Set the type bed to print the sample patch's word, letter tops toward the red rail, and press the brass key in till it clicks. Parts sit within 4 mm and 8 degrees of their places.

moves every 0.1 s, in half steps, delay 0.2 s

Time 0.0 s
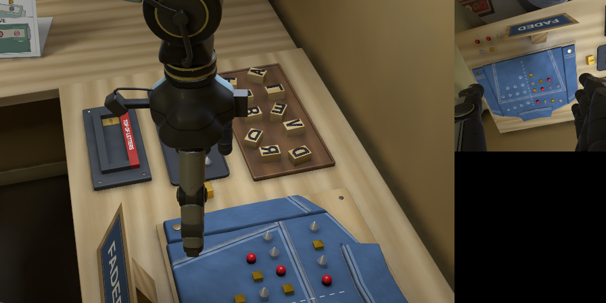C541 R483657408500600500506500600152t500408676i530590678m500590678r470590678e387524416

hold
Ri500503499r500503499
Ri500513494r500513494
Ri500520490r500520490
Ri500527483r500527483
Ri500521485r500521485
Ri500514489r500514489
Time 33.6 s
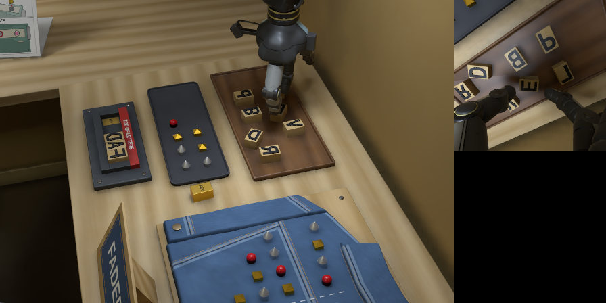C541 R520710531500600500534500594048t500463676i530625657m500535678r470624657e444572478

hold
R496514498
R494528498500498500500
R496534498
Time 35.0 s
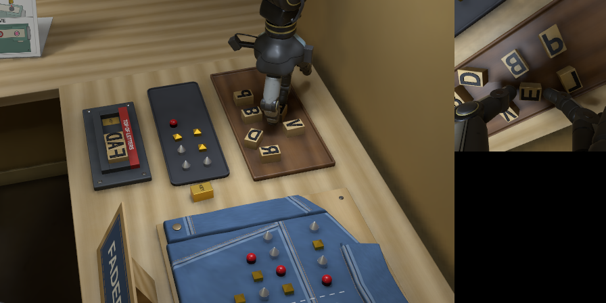C541 R519717531501600500533500595041t500466676i530625657m500531678r470624657e445575479

R500498500500502500500t500505500m500495500
Rt500500501m500499500
Rt500504499i500498502m500493498r500498502
R500496500t500508497i500493506m500486495r500493506
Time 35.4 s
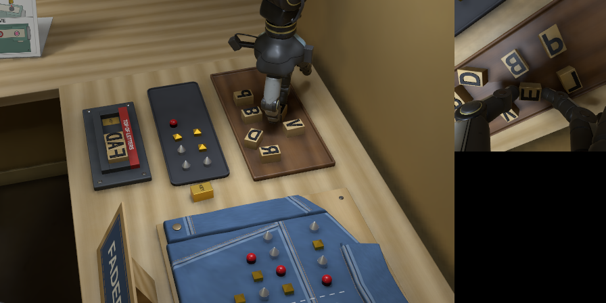C541 R519717531500600500533500594036t500469676i530625657m500528679r470624657e445575479

R500478500t500512496i500493506m500482494r500493506
R494456498500502500500i500492506r500492506
R470438494500510500500t500512497i500492506m500482495r500492506
R438434488500520502500i500492506r500492506
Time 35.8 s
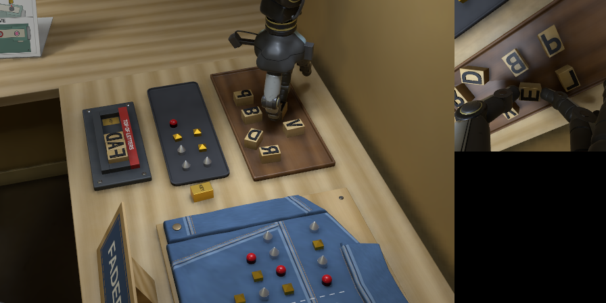C541 R519713531501600500534500594033t500471675i530617663m500527678r470617663e444572478

R404448483500530502500i500492505r500492505
R382468479498538500500i500492505m500482494r500492505
R370486477498544500500i500492505r500492505
R368492477500544502500i500492505r500492505
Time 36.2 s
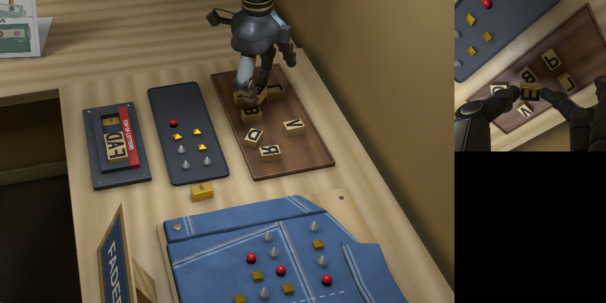C541 R501703528501600500552499586032t500471676i530607670m500527678r470607670e431556477

R370498475500544502500i500492504r500493504
R370500475498542502500
R368500479498542502500
R370500477500542502500i500497501
